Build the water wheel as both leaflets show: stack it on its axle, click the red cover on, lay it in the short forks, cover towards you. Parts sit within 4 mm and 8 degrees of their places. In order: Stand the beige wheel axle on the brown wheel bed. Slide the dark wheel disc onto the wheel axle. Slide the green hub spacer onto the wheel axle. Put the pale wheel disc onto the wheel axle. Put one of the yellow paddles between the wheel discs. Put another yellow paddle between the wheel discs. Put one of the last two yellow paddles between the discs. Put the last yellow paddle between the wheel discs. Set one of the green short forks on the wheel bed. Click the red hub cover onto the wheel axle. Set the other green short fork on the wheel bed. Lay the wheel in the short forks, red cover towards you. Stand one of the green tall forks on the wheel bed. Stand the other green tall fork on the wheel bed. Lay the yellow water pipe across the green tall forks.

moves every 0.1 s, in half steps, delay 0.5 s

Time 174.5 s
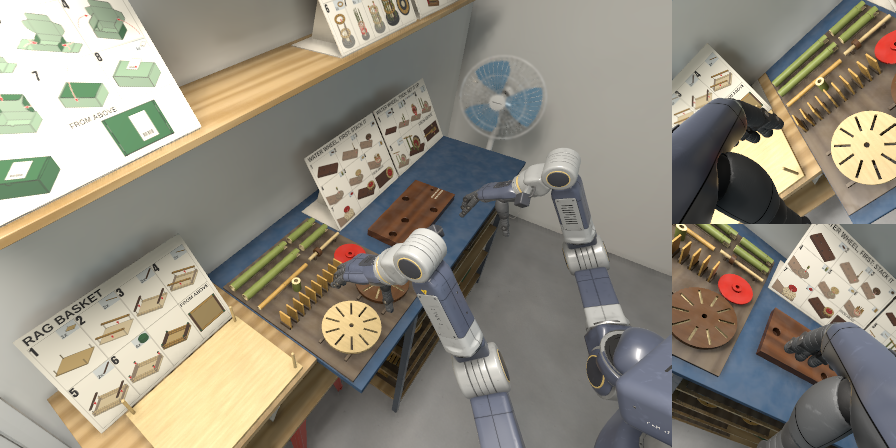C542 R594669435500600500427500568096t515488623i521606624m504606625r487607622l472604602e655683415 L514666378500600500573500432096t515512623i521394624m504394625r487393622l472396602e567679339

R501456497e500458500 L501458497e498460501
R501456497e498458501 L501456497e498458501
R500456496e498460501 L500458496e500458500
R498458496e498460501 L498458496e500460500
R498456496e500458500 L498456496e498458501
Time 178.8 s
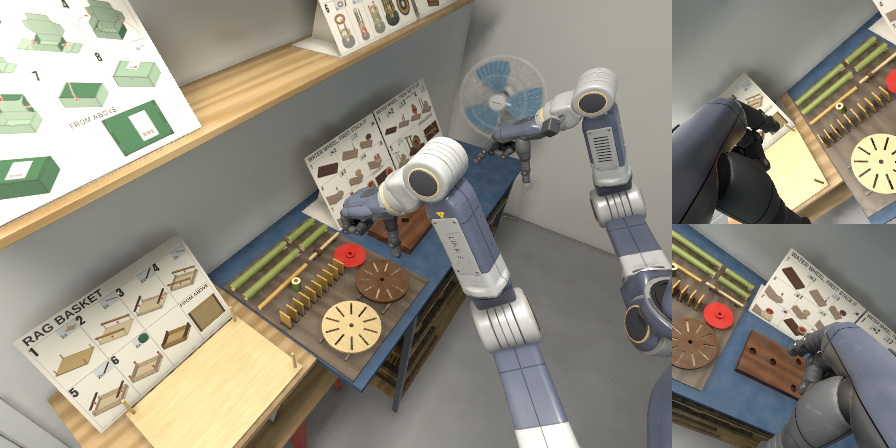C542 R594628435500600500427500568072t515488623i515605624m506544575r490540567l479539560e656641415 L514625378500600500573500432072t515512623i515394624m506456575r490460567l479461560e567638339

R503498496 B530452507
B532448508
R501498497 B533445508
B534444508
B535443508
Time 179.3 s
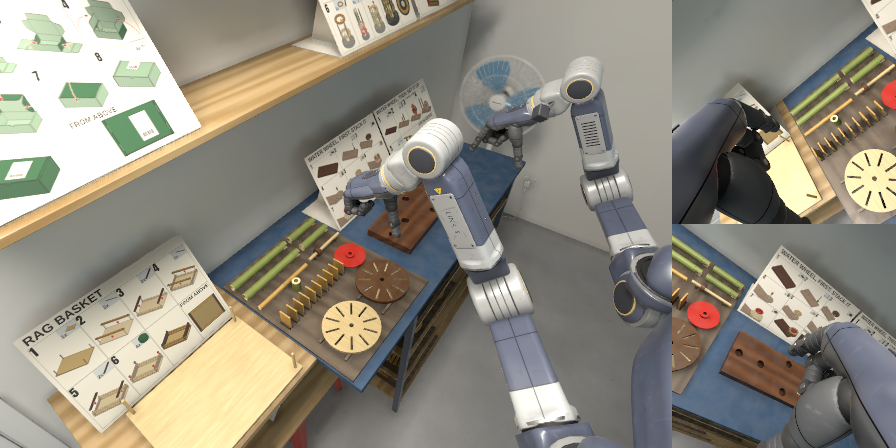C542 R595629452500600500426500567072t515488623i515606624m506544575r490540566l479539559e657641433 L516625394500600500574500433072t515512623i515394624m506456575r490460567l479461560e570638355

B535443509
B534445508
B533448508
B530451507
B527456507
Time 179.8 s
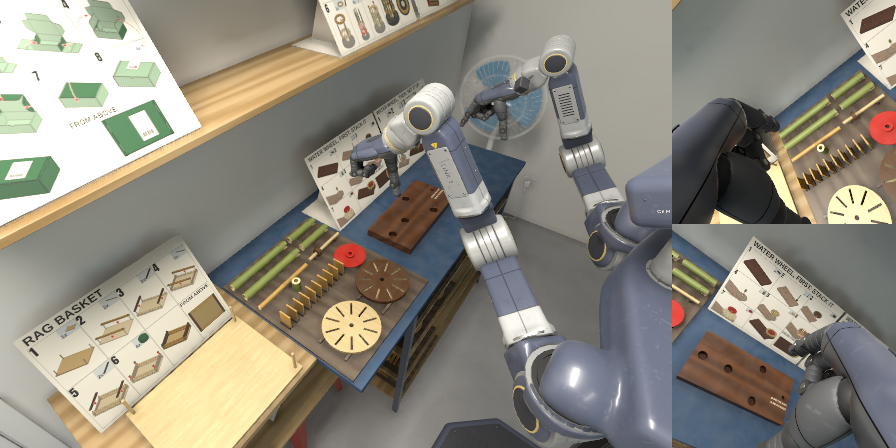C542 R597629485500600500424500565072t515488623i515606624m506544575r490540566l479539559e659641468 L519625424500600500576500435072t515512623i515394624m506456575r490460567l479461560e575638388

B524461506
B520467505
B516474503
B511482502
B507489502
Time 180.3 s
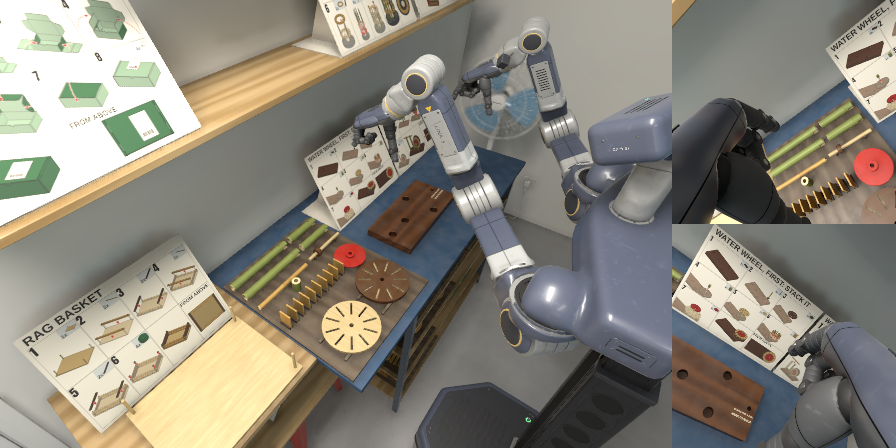C542 R597629519500600500422500563072t515488623i515606624m506544575r490540566l479539559e660641504 L522625456500600499578500438072t515512623i515394624m506456575r490460567l479461560e578638421

hold
hold
hold
hold
hold
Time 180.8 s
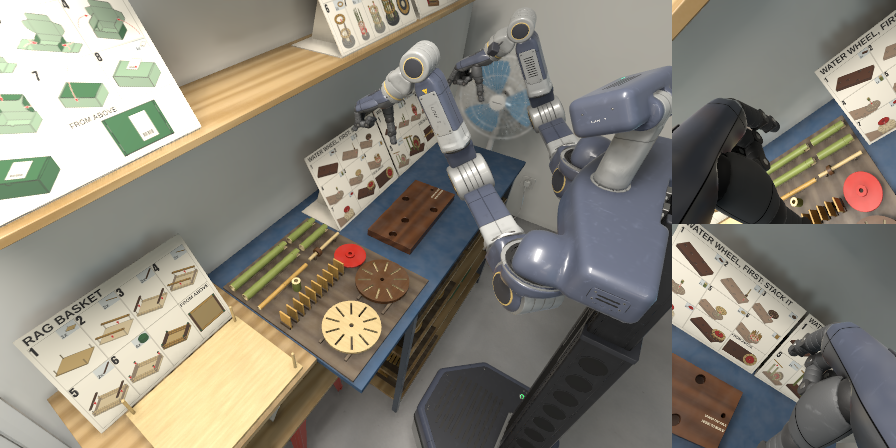C542 R597629538500600499421500561072t515488623i515606624m506544575r490540566l479539559e661641523 L523625474500600499579500439072t515512623i515394624m506456575r490460567l479461560e580638440

hold
hold
hold
hold
hold
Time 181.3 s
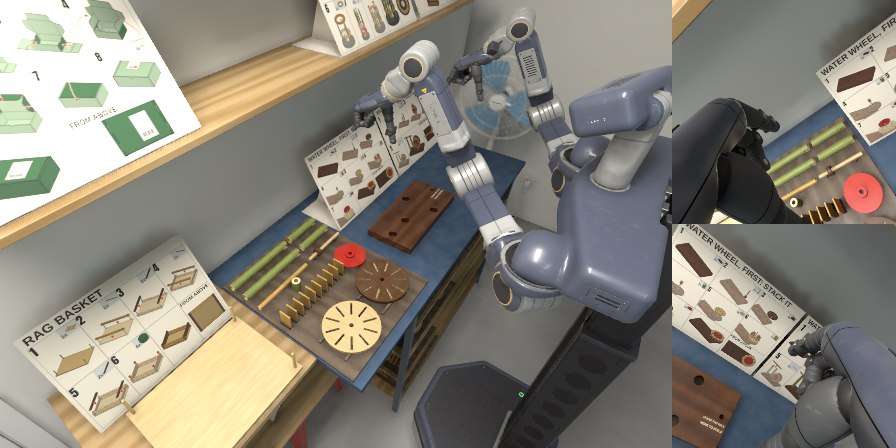C542 R597628538500600500421500561072t515488623i515606624m506544575r490540566l479539559e661641525 L523625474500600500579500439072t515512623i515394624m506456575r490460567l479461560e580638441

hold
L499498498501500502500
L496494497502498504500
L492490497503494507500e487506500
L488486497505492511500e475514499
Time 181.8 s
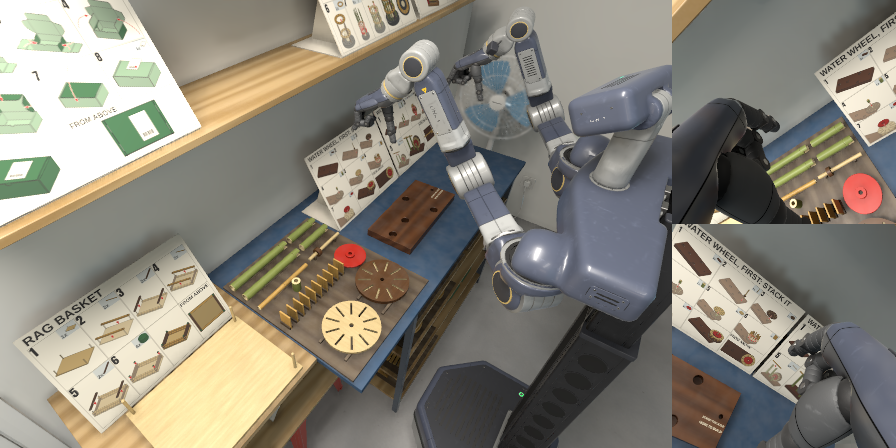C542 R597629539500600500421500561072t515488623i515606624m506544575r490540566l479539559e661641525 L523625474500600500579500439072t515512623i515394624m506456575r490460567l479461560e580638441

L484482499506492513500e472512498
L481480502505492515500e471514496
L482480504507490519500e467518496
L484480508508490521500e463524493
L483480510506490522500e460522490
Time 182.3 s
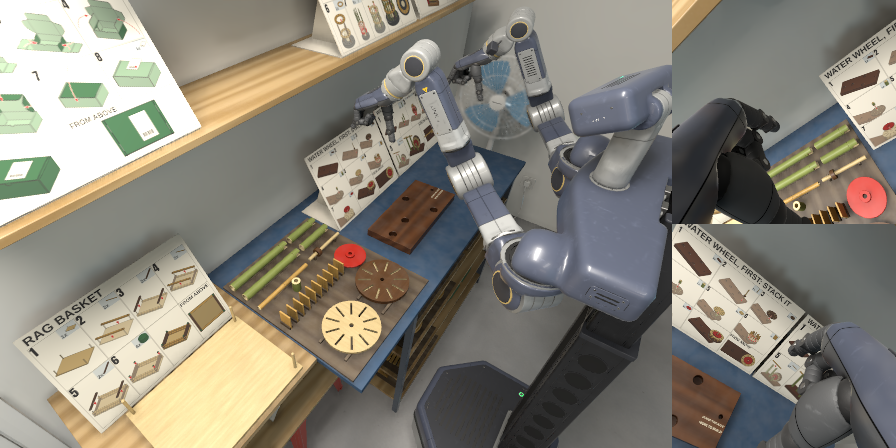C542 R597629539500600500421500561072t515488623i515606624m506544575r490540566l479539559e661641525 L522624475497600501580503441072t515512623i515394624m506456575r490460567l479461560e579639441

L483484515507490523500e456526488
L486492518505492524500e450528484
L489500523503496525500e449530482
L490510529502498523500e450526479
L491524533499498521500e450528475
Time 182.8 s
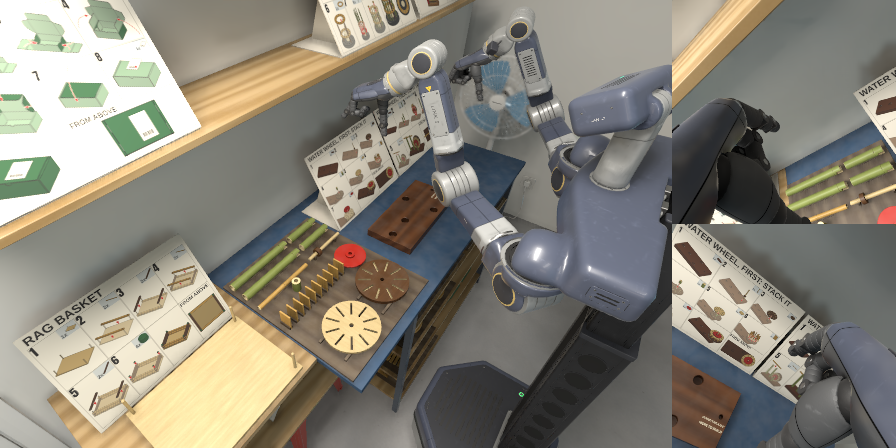C542 R597629539500600500421500561072t515488623i515606624m506544575r490540566l479539559e661641525 L516619477480598505583520448072t515512623i515394624m506456575r490460567l479461560e570643439

L492538535498500519500e451530472
L492552535495502518500e451532468
L491568533493504512500e453528467
L488584530491504509500e454526464
L487596524489504505500e459526464
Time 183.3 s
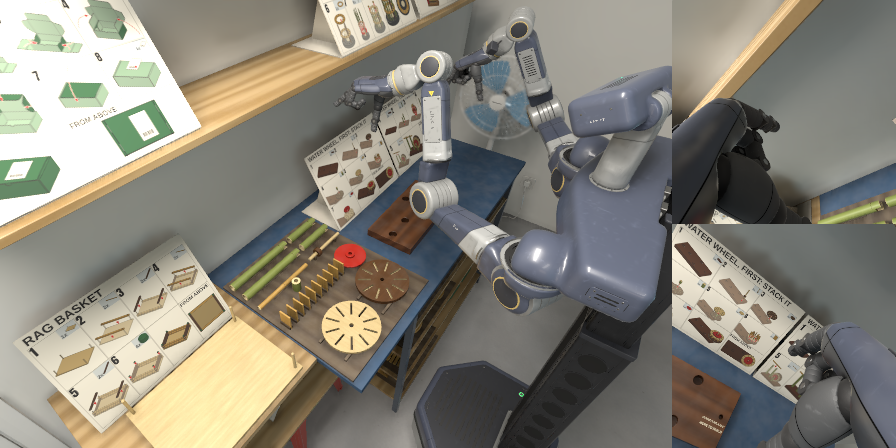C542 R597628539500600500421500561072t515488623i515606624m506544575r490540566l479539559e661641525 L511617484457590506579540455072t515512623i515394624m506456575r490460567l479461560e557651435

L486604518488504503500e460522462
L486612509487502500500e465520464
L485616501485502496500e470520465
L486616493487502495500e473518466
L486612485486500493500e476516469
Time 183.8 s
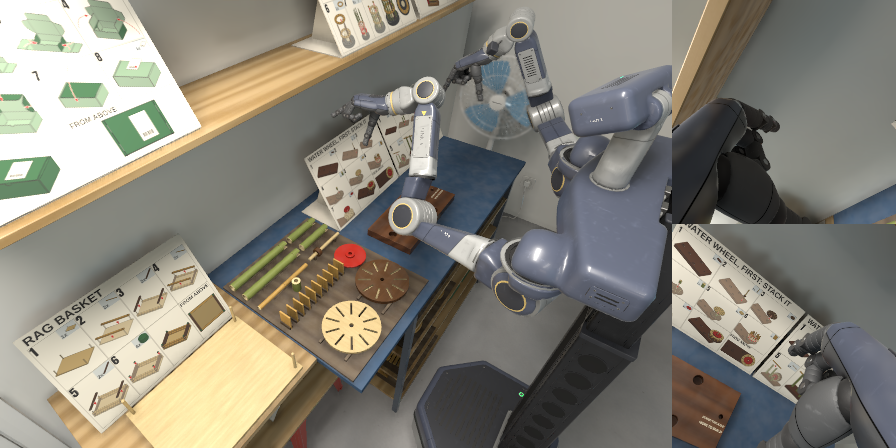C542 R597629539500600500421500561072t515488623i515606624m506544575r490540566l479539559e661641525 L508634494444583501572549450072t515512623i515394624m506456575r490460567l479461560e544658426

L486606480487498491500e480512472
L489596477489498492500e484512475
L492584473490498494500e487512477
L492572475490498494500e490508485
L494558478492498493500e494508487
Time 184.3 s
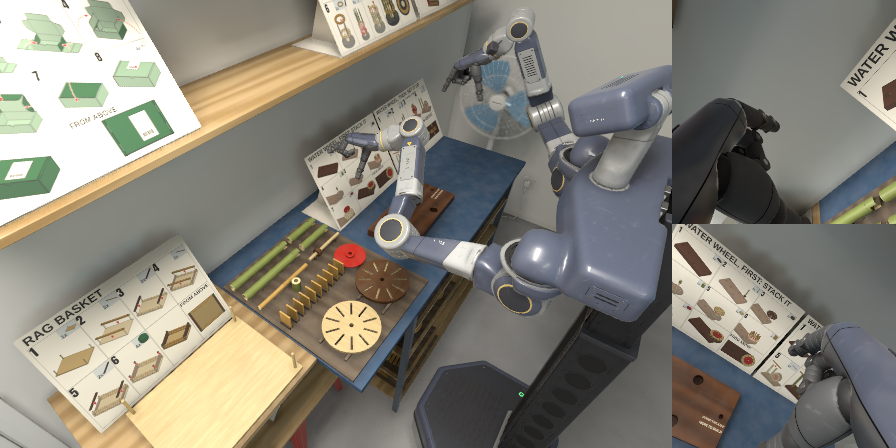C542 R597629539500600500421500561072t515488623i515606624m506544575r490540566l479539559e661641525 L504666497444583491571541443072t515512623i515394624m506456575r490460567l479461560e534664415

L496540482496498495500e495506489
L498524487496500497500e497504495
L501510493499500498500e499502498
hold
hold
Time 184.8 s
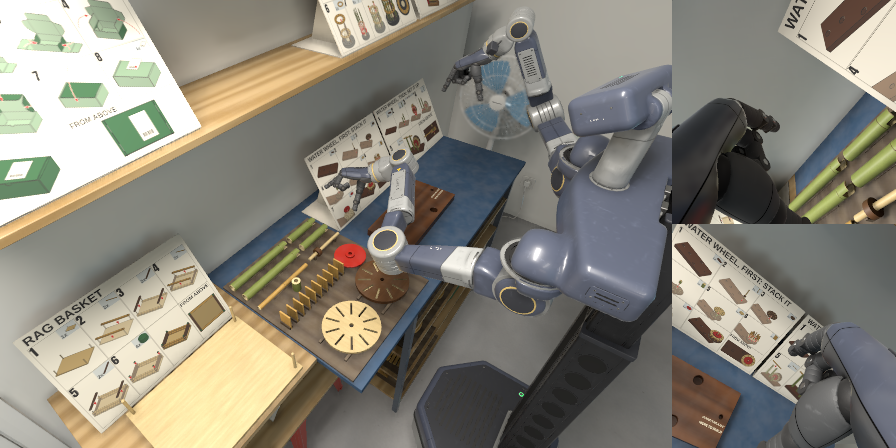C542 R597629539500600500421500561072t515488623i515606624m506544575r490540566l479539559e661641525 L501692491450585480575530440072t515512623i515394624m506456575r490460567l479461560e530668408

hold
L500498496
hold
L501496493
hold
hold
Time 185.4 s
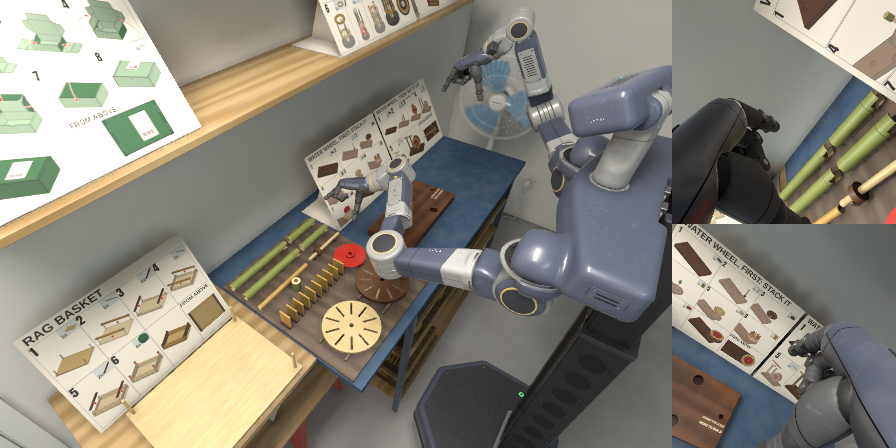C542 R597629539500600500421500561072t515488623i515606624m506544575r490540566l479539559e661641525 L501699488453585477576526440072t515512623i515394624m506456575r490460567l479461560e529669406

R500500496t500501500i500499500 L501500497t500499500i500501500
R497510495500496500500t500509502i500491502e511504499 L501510497t500491502i500509502
R491524491500492500500t500512501i500488501e521510499 L499524498t500488501i500512501
R486546485500486500500t500515501i500485501e534520497 L496544500t500485501i500515501
R480568481500480500500t500511500i500488500e536530496 L493562503t500489500i500512500
R474582479500474500500t500511500i500488500e541532494 L485574510t500489500i500512500
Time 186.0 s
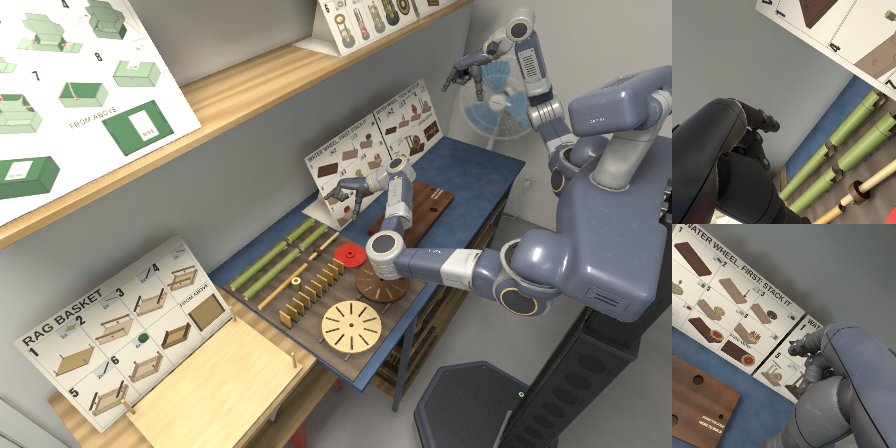C542 R597629539500600500421500561072t515488623i515605624m506544575r490540566l479539559e661641525 L501698488453585477576526440072t515512623i515395624m506456575r490460567l479461560e529669406

R471590476500472500500t500512500i500488500e534540493 L477580517500500500500t500488500i500512500e513514505
R470592474501472502500t500511500i500488500e514558496 L475576518t500489500i500512500e525522519
R470592474501470502500t500510500i500488500e498572496 L475562516t500490500i500512500e527524520
R470592474500470500500t500509500i500495500e495572494 L483544510t500491500i500505500
R472592473498470501500t500508500i500495500e493570490 L491526504t500492500i500505500
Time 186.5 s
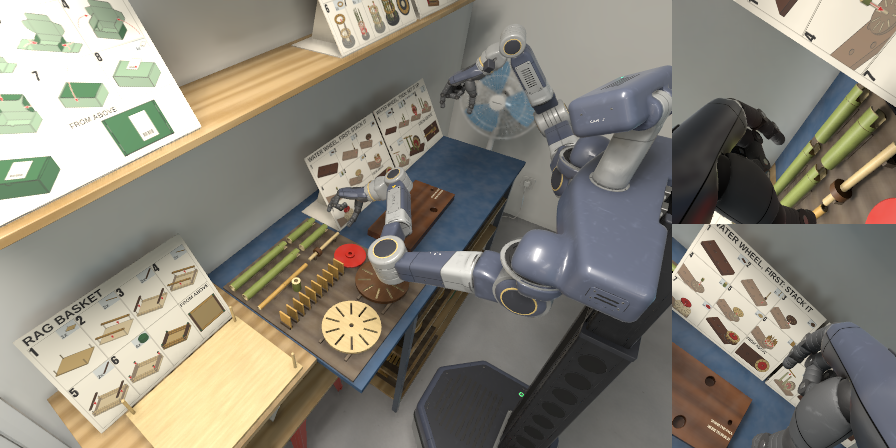C542 R593641536500600500413500550045t515505625i515586625m506544575r490540566l479539559e668645524 L499710489453585477576526440045t515495625i515414625m506456575r490460567l479461560e530673406

R476588472501466502500t501510498i501487497m500500499r500501499e496566486 L496510502t501490498i501513497m500500499r500499498l500500499
R480582472501466502500t500502500i499497500m501500500r500501500 Lt500498500i500502500m500501500r500500499l500501500
R487572473500466500500t501512497i501489497m500500499r500500499 Lt501488497i501511497m500500499r500500499l500500499
R492560473500466500500t499498501i499505501m500500501r500500501 Lt499502500i499495501m500500501r500500501l500500501
R496550473500466500500 L500498496t499503501
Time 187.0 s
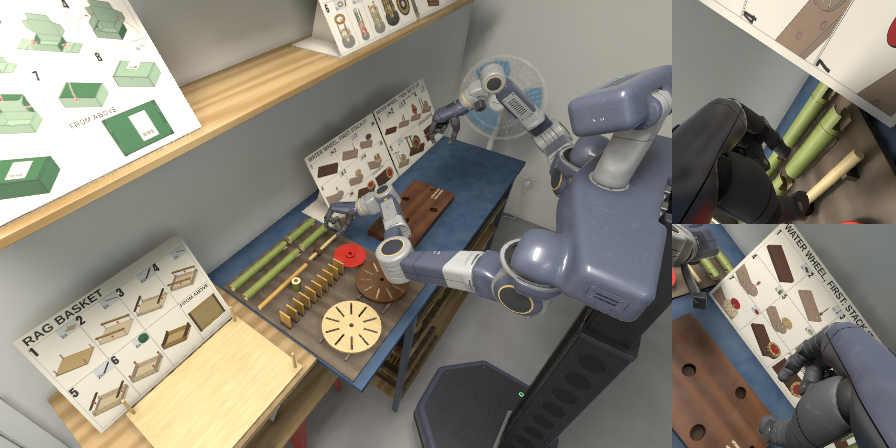C542 R584668530500600500403501524021t515521625i516571626m506544574r490540566l479539559e672661523 L493728493453585477576525440021t515479625i516429626m506456574r490460567l479461560e536678410

R503542474500464500500t499494501
R509532476500464500500
R513524476500466500500e502512495
R515520475500466500500e502508495
R515518475500466500500e498508496 L501498497
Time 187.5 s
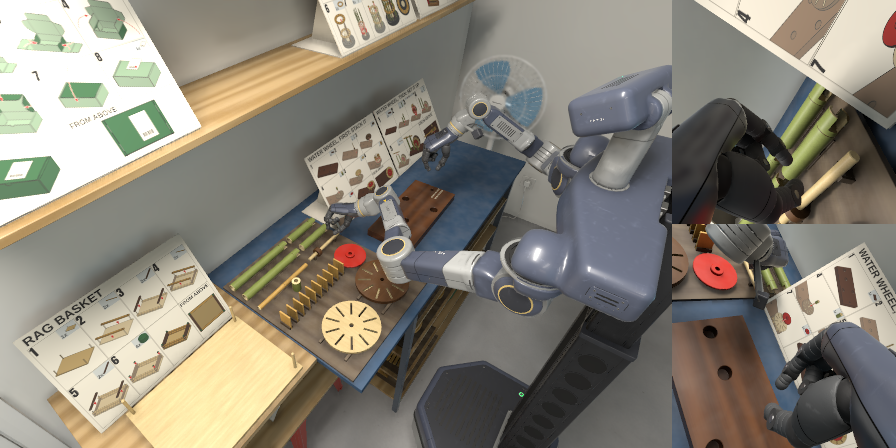C542 R580689523500600500400500490009t516529624i516564624m506544574r490540566l479539559e671677518 L493729494453585477576526440009t516471623i516436624m506456574r490460566l479461559e536679411

R513518476500468500500
R512516479500472500500
R508510485500480500500
R506504490500488500500
R504502494500494500500
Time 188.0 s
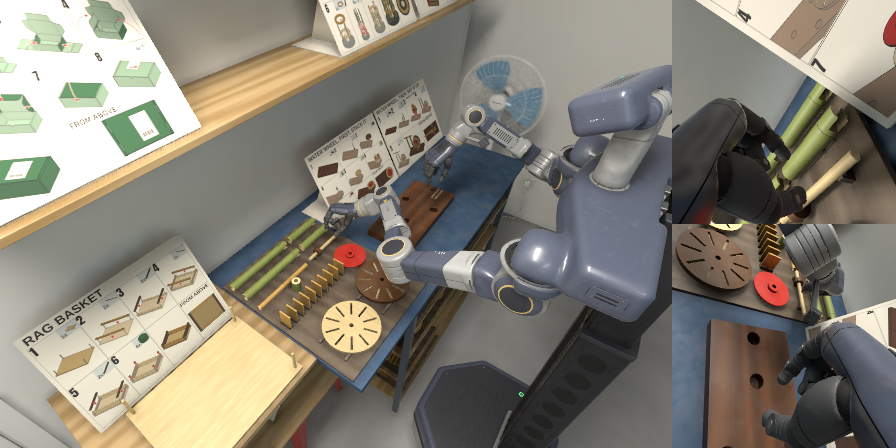C542 R583697517500600500409500457016t515525624i515568625m506544575r490540567l479539559e671682516 L493728494453585477576526440016t515475625i515432625m506456575r490460566l479461560e536678411

hold
hold
hold
hold
hold
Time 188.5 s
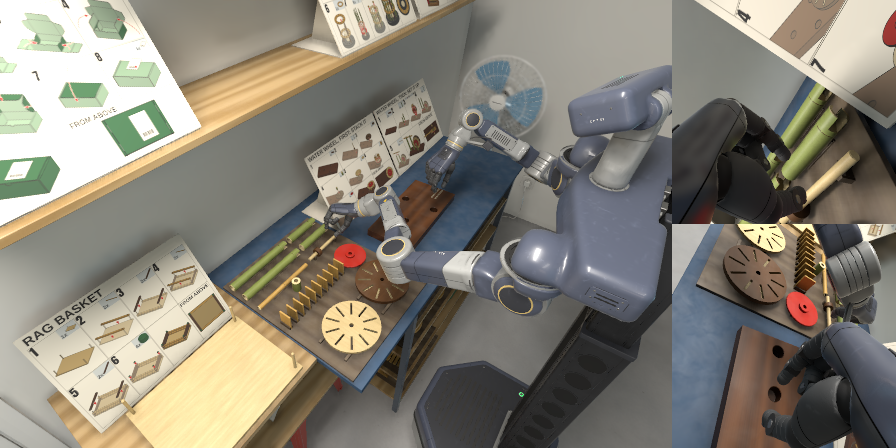C542 R585700513500600500420500440016t515525624i515568625m506544575r490540567l479539559e670684515 L493729494453585477576526440016t515475625i515432625m506456575r490460566l479461560e536679411

R502496495
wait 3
L499512498
L497526499
L497536499
L499542498
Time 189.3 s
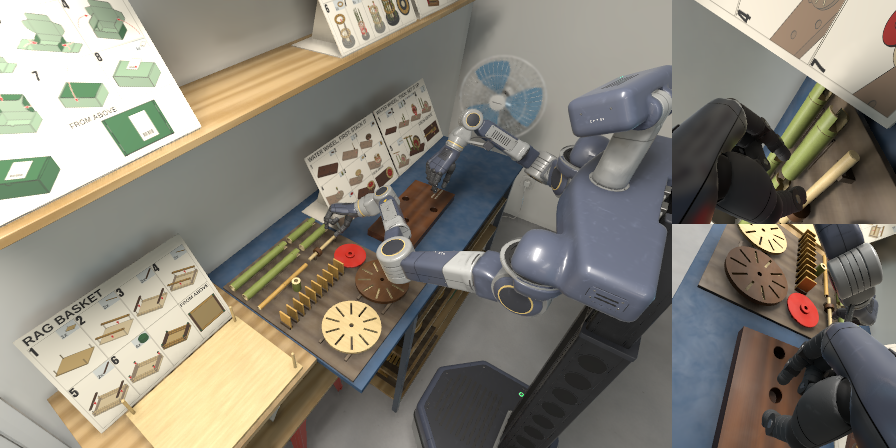C542 R586700513500600500420500440016t515525624i515568625m506544575r490540567l479539559e670685515 L493729494453585477576526440016t515475625i515432625m506456575r490460566l479461560e536679411

L501536497
L499524498
L501514497
hold
L500498496
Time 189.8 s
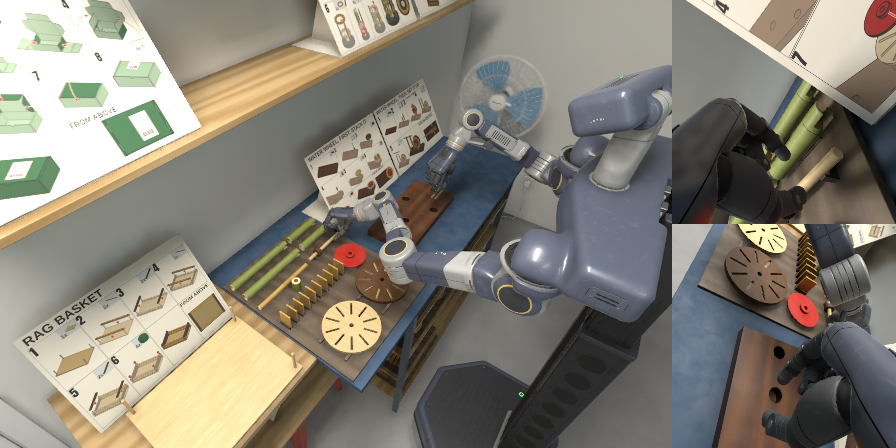C542 R586700513500600500420500440016t515525624i515568625m506544575r490540567l479539559e670685515 L492735494453585477576526440016t515475625i515432625m506456575r490460566l479461560e538680412

Lt500493499i500503500
Li500504500
Lt500494500i500504500
Lt500497500i500504500
Lt500497500i500504500
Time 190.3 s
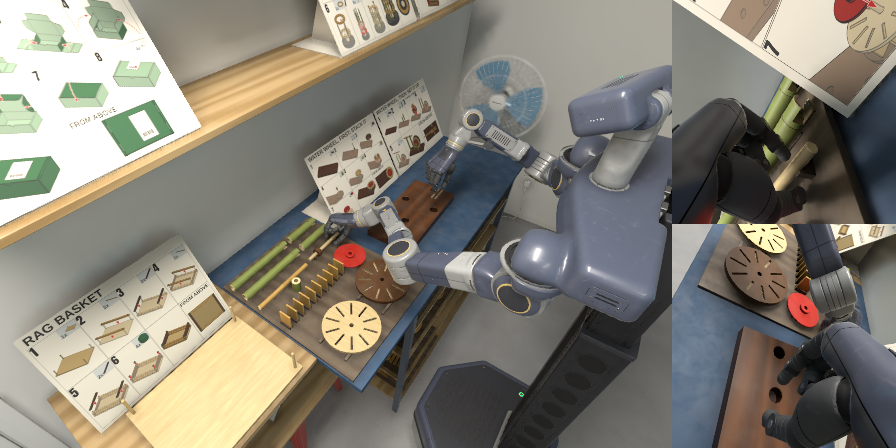C542 R586700513500600500420500440016t515525624i515568625m506544575r490540567l479539559e670685515 L492740494453585477576526440016t515475625i515432625m506456575r490460566l479461560e541683413

Lt500496500i500504500
Lt500496500i500504500
Lt500496500i500504500
Lt500499500i500502500
Lt501496498i501504498m500500498r500500499l500500499
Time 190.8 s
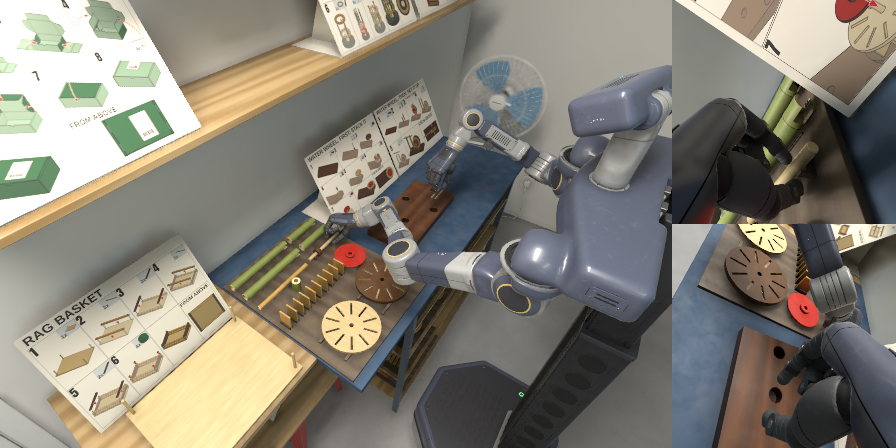C542 R586700513500600500420500440016t515525624i515568625m506544575r490540567l479539559e670685515 L492740494453585477576526440006t515468624i515437625m506456575r490460566l479461560e541683413

Lt501494498i501505498m500500497r500500497l501500497
Lt501493498i501506498m500500497
Lm500500497r500500497l501500497
Lm500500497r500500497l500500497
Lm500500497r500500497
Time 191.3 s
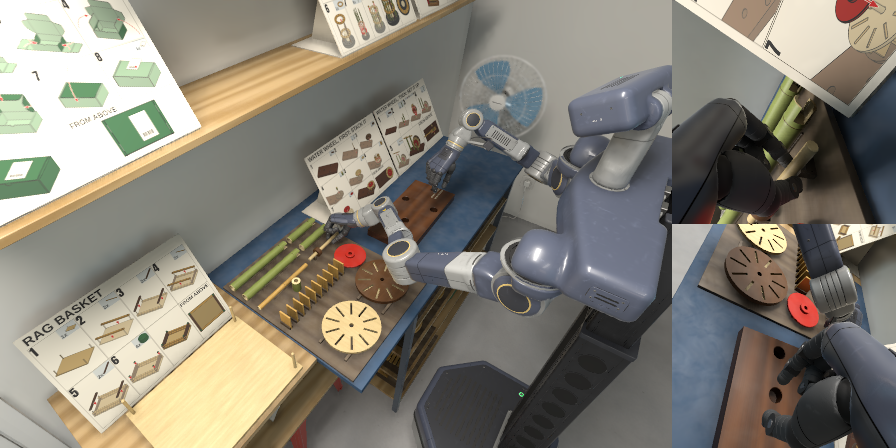C542 R586700513500600500420500440016t515525624i515568625m506544575r490540567l479539559e670685515 L492740494453585477576526440002t515465625i516441626m506456575r490460566l479461560e541683413

R501498497 L501496497
R503498505 L501486497m500500497r500499498l500499499
R505500515 L503472496502500499500
R511502532 L507456497506500495500
R514502549500498500500 L516444497511500490500
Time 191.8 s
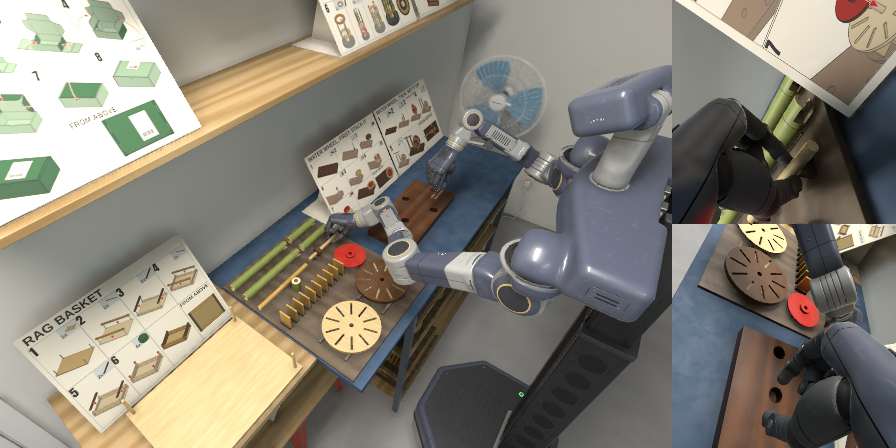C542 R586700513500600500420500440016t515525624i515568625m506544575r490540567l479539559e670685515 L492740494453585477576526440001t515464624i516441625m506456570r490460562l479461555e541683413

R515502555r500500499e498480510 L528448498517500485500e475490474
R515502550501498497500 L537460498525500482500e476498469
R511502537 L540468496527498478500e482508467
R506500522 L540470496527500478500e486514467
R504498509 L539468497527500478500e490514469
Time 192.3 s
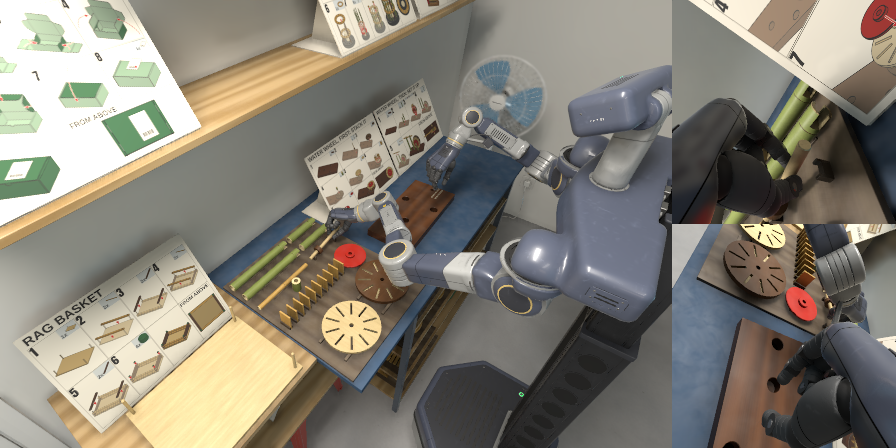C542 R587701519500600500420500440016t515525624i515568625m506544575r490540567l479539559e671684515 L493733494455587480577526441000t516464624i516441625m507456567r490459560l478460554e538681411

L540470496527500478500e493516472
L540470496527500478500e496518473
L540470496527500478500e499520474
L540470496527500478500e501522475
L540472496527500478500e504522476
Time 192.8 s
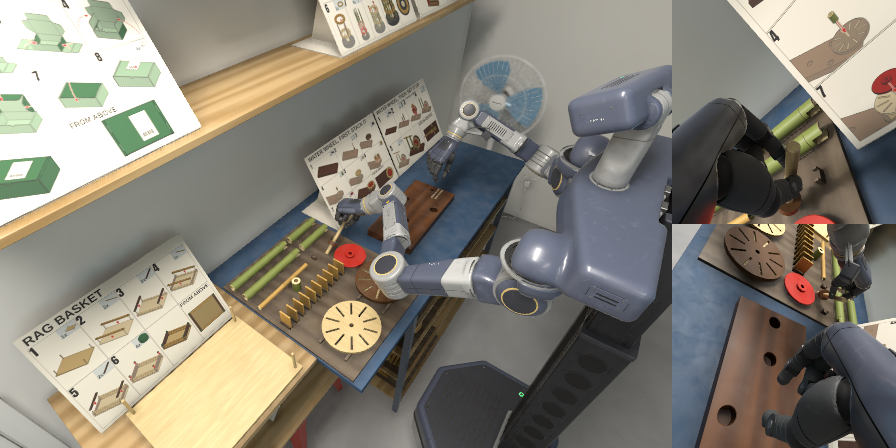C542 R590702530501600500421500439016t515525624i515568625m506544575r490540566l479539559e670680517 L504723496472596503581525447000t516464624i516441625m507456567r490459560l478460554e532682402

L540472496527500478500
L539472497527500478500
L541472498527500478500
L540472496527500478500
L540472496527500478500
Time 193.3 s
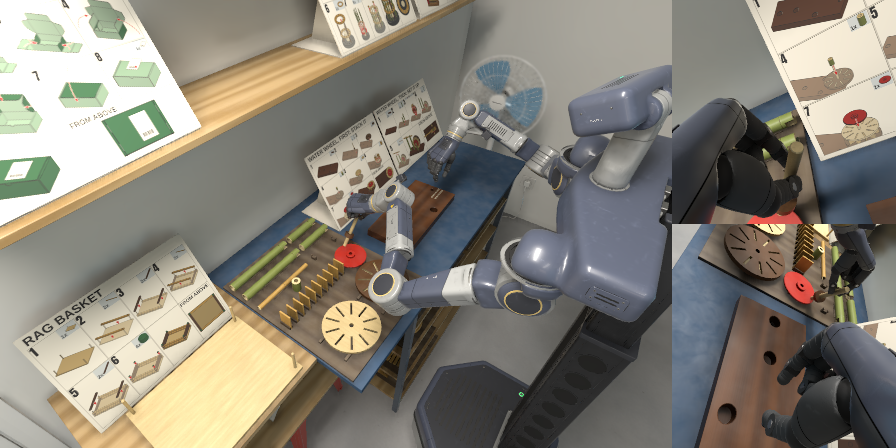C542 R590702530501600500421501439016t515525624i515568625m506544575r490540566l479539559e670680517 L516715496492596528586521454000t515464624i516442625m507456567r490459560l478460554e531688393

L539472497527500478500e516526482
L541474498527500478500e516526483
L541474498527500478500
L541474498527500478500
L541474498527500478500
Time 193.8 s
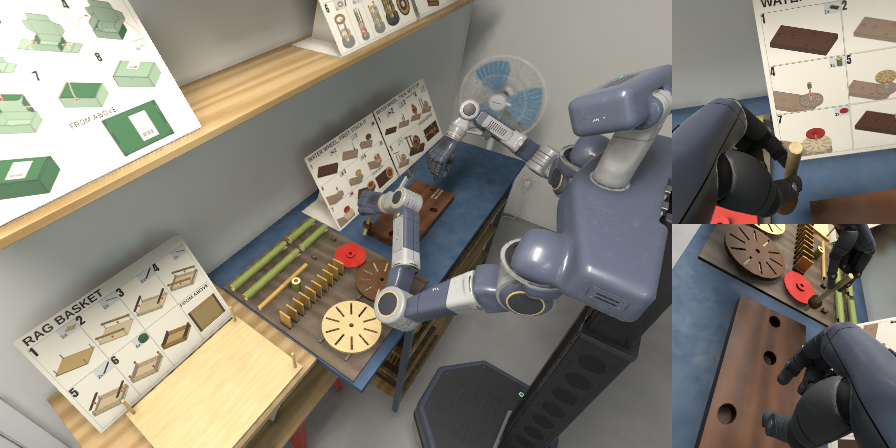C542 R590702530501600500421501439016t515525624i515568625m506544575r490540566l479539559e671680517 L528707497511584553590514459000t515464624i516442625m507456567r490459560l478460554e534696387

L537476498525500479500
L534478497523500483500
L525484497516500488500
L514492498510500493500
L505496497505500497500
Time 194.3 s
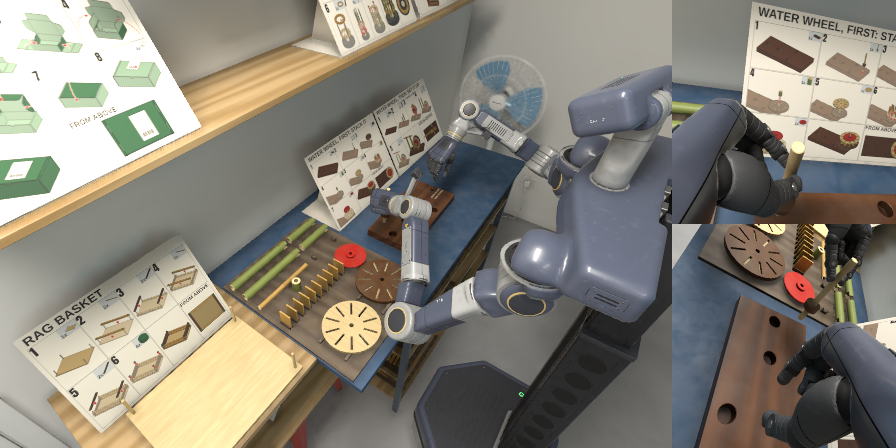C542 R590702530501600500421501439016t515525624i515568625m506544575r490540566l479539559e670680517 L540699499527563573592505461000t515464624i516442625m507456567r490459560l478460554e541704382

L503498496
L501498497
hold
hold
B500495500
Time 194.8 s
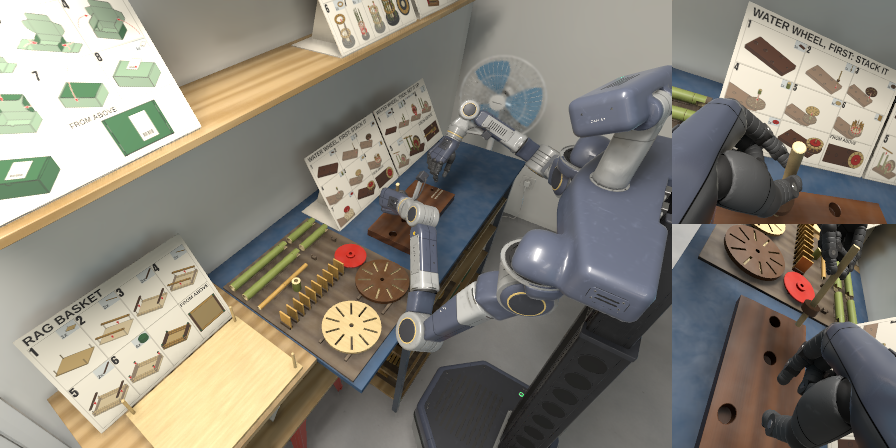C542 R590702530501600500421501439016t515525624i515568625m506544575r490540566l479539559e670680517 L547694499533548581593500462000t515464624i516442625m507456567r490459560l478460554e548710380

B500485500
B500475499
B501466499
B501457499
B500451499
B500446499
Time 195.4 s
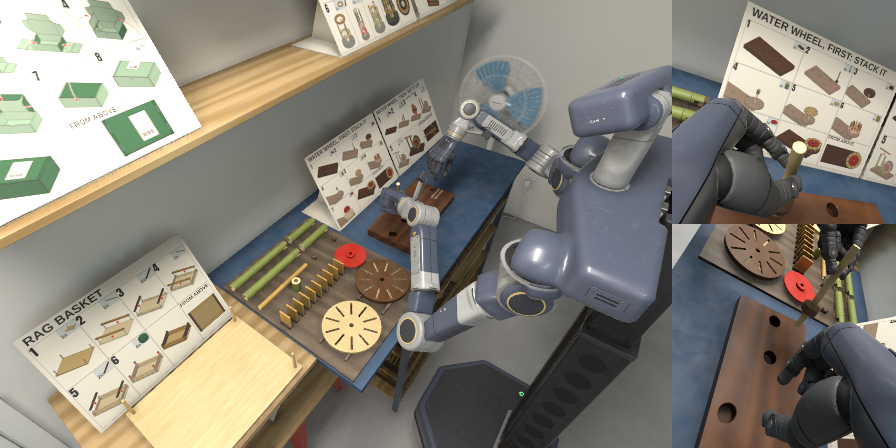C542 R590701531501600500421501439016t515525624i515568625m506544575r490540566l479539559e671680518 L548694500533547582593500462000t515464624i516442625m507456567r490459560l478460554e549711380

B501443499
B501441499
B501441498
B501443498
B500448499
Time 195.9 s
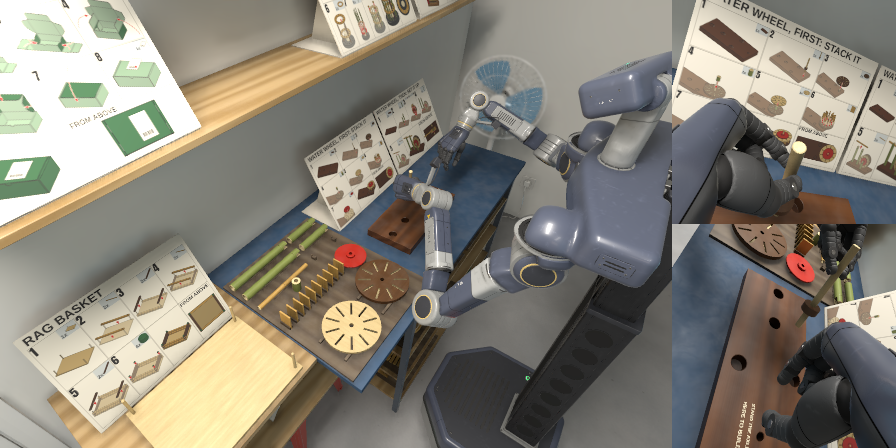C542 R605702550501600500421501439016t515525624i515568625m506544575r490540566l479539559e684680534 L562694519534547581592500462000t515464624i516442625m507456567r490459560l478460554e561711397

B500453499
B501460499
B501469500
B500478500
B500488499
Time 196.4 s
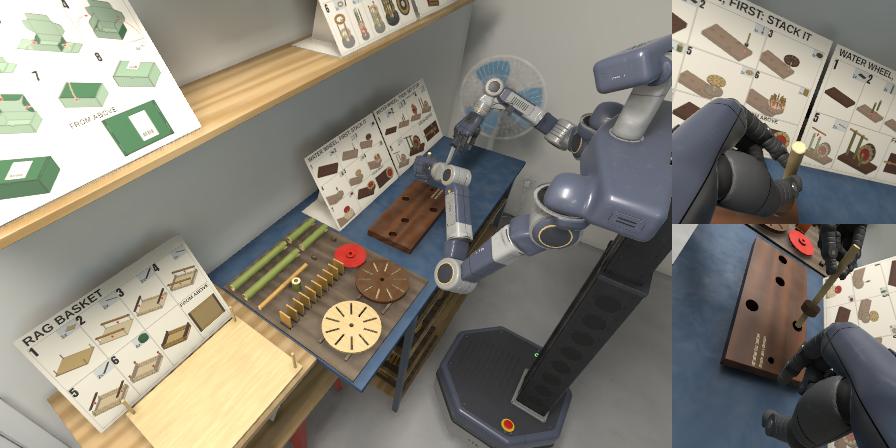C542 R626702576501600500420500440016t515525624i515568625m506544575r490540566l479539559e704680560 L583694546534548581592500461000t515464624i516442625m507456567r490459560l478460554e580711423

hold
hold
hold
hold
hold
